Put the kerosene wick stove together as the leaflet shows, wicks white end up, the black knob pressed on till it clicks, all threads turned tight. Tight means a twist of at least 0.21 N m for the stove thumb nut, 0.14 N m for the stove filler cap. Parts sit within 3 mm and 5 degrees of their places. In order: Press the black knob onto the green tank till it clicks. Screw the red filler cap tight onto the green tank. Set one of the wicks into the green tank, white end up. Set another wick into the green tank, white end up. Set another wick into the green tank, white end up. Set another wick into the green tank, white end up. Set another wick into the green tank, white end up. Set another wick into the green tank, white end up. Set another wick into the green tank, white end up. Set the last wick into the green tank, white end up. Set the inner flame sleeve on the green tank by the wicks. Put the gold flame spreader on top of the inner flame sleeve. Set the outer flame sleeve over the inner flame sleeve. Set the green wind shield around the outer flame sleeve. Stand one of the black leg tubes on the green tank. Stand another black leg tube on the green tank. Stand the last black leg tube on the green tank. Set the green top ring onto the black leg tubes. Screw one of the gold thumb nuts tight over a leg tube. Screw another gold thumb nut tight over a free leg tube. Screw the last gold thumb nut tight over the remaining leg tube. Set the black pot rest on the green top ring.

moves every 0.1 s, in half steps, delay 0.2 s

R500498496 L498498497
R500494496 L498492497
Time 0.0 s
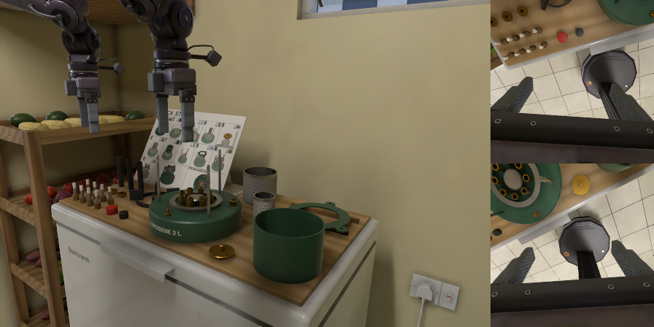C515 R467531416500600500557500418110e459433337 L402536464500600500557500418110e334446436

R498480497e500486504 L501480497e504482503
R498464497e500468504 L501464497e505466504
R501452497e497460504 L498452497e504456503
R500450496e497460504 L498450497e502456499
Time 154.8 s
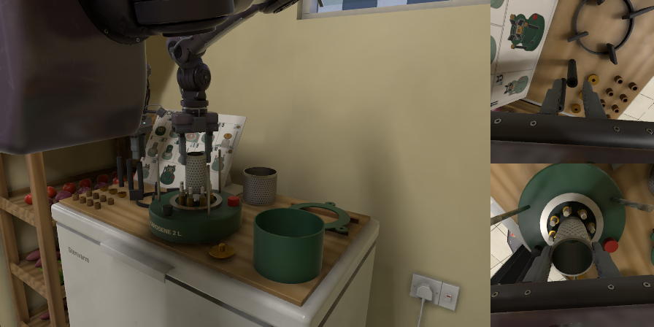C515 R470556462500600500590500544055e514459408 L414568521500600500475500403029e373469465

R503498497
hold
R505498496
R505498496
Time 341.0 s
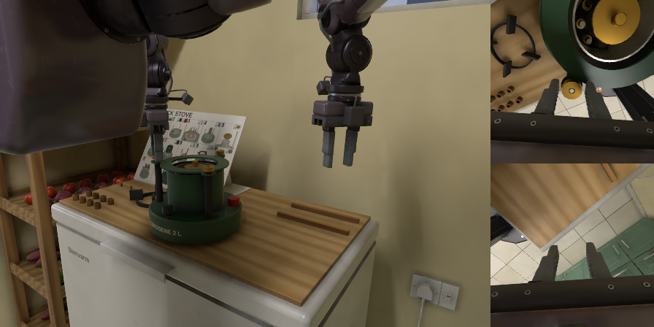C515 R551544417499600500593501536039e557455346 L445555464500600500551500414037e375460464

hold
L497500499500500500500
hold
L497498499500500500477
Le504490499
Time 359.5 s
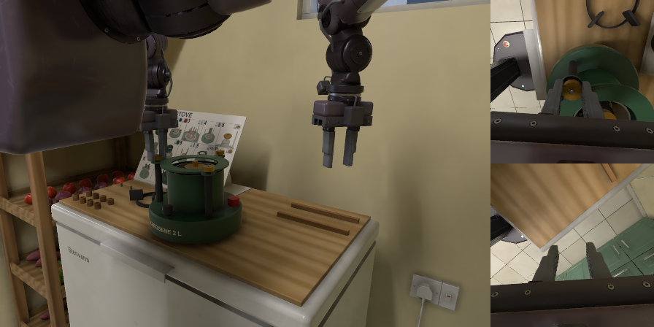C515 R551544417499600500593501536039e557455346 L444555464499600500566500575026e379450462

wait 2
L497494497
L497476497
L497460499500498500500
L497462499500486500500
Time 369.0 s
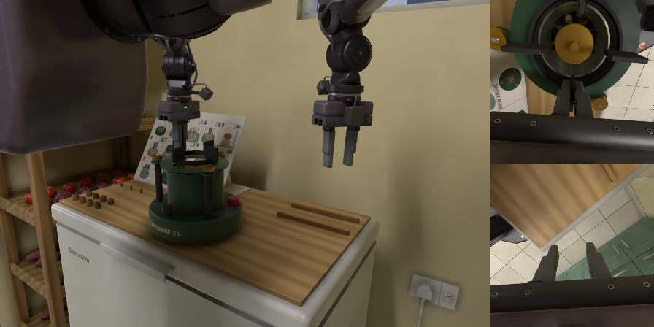C515 R551544417499600500593501536039e557455346 L459550469499600500444500417006e390452463

L497504499
L497506499
L499508498
L499508498
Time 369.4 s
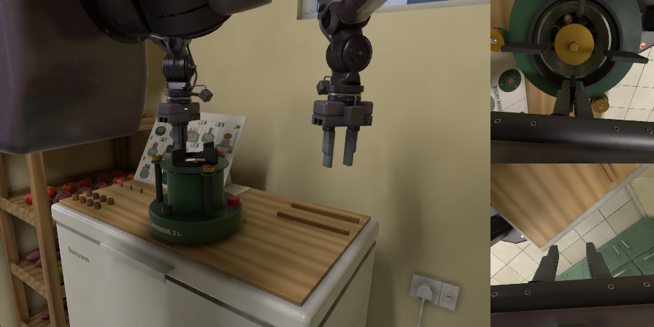C515 R551544417499600500593501536039e557455346 L459551469500600500444500417006e390453463

L497506497
L495502498
hold
hold
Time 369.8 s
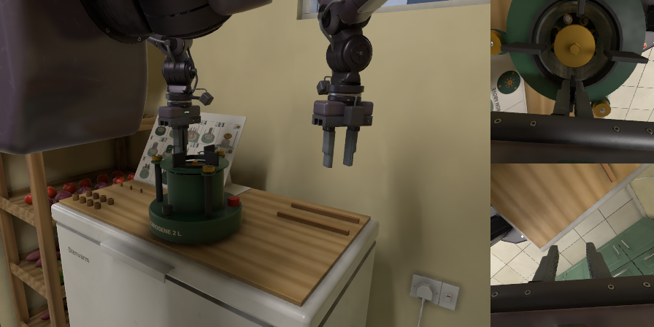C515 R551544417499600500593501536039e557455346 L459553469500600500444500417006e391454463

hold
L497500499500500500514
hold
L497498499
hold
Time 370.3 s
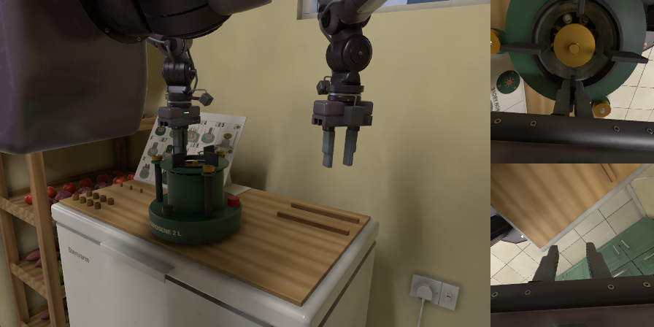C515 R551544417499600500593501536039e557455346 L459553469499600500444500417006e391454463

hold
hold
L497498499
L497492499
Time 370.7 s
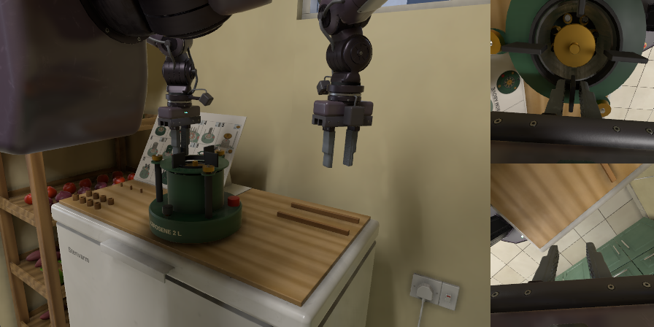C515 R551544417499600500593501536039e557455346 L459553469499600500444500417020e391454463

L497474497
L495458498
L496454500
L487456501500498500500
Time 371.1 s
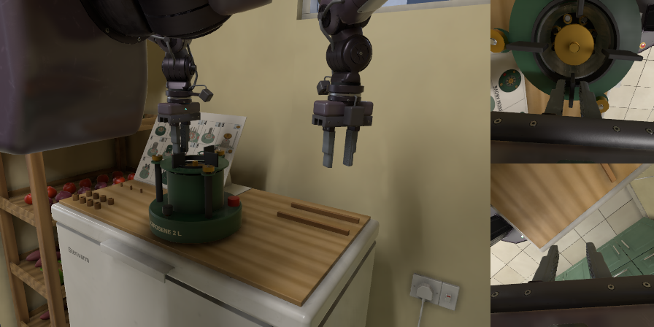C515 R551544417499600500593501536039e557455346 L459550469499600500444500417020e391453463

L465460510500494500500e471478492
L441466519500490500500
L420470526500486500500
L406474529500484500500e420494489
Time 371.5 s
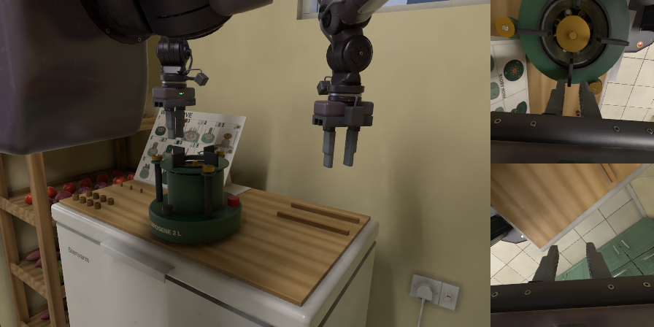C515 R551544417499600500593501536039e557455346 L454540471500600500446500416020e386448461

L402478530500482500500e423482479
L404482530500482500500e426486476
L406486529500482500500e428502477
L407490531500482500500e431512478
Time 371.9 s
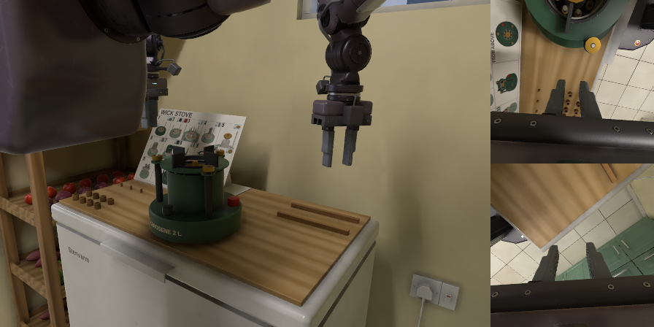C515 R550544417499600500593501536039e557455346 L437536477500600500456500410020e368446458

L407494531500482500500e435518478
L410500529500484500500e444520477
L429508522500488500500
L454516514501492502500
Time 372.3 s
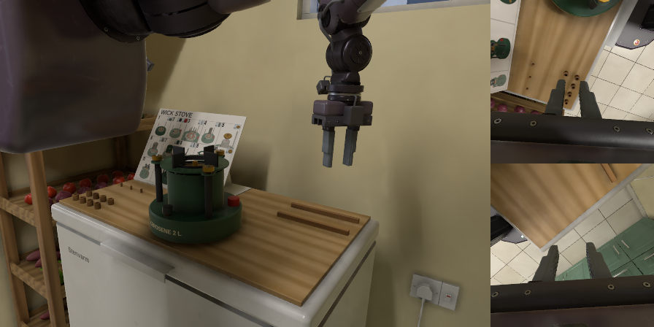C515 R551544417499600500593501536039e557455346 L414534484501600500470500404020e351448452

L479524506501496502500
L494528500
L501518497
hold
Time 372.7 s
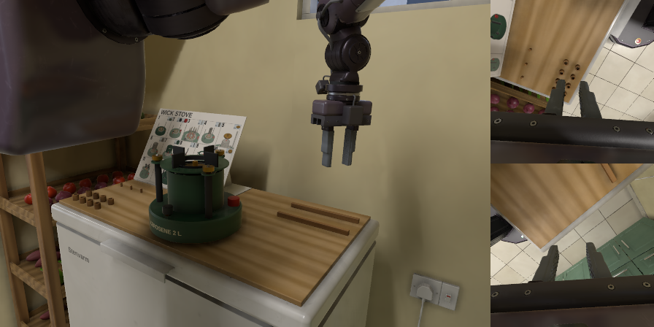C515 R550544417500600500593500536039e557455346 L405538488500600500475500403020e344452449

L499498496
hold
hold
hold
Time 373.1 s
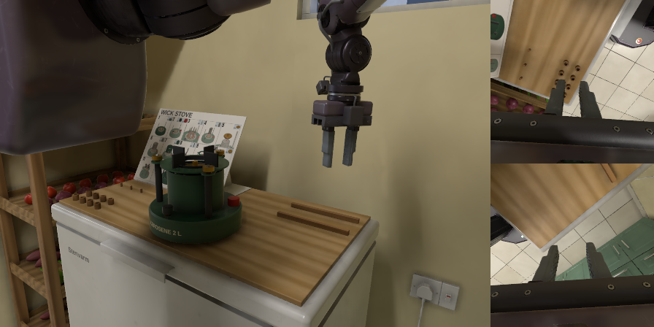C515 R550544417499600500593501536039e557455346 L406540487500600500475500403020e344453450

hold
hold
hold
hold
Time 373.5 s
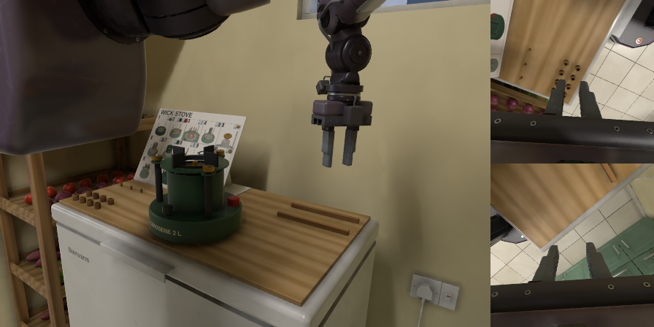C515 R550544417499600500593501536039e557455346 L406540487500600500475500403020e344453450

hold
hold
hold
hold
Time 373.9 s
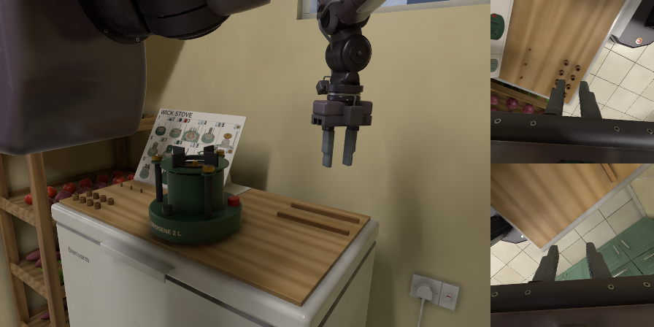C515 R550544417499600500593501536039e557455346 L406540487500600500475500403020e344453450

done
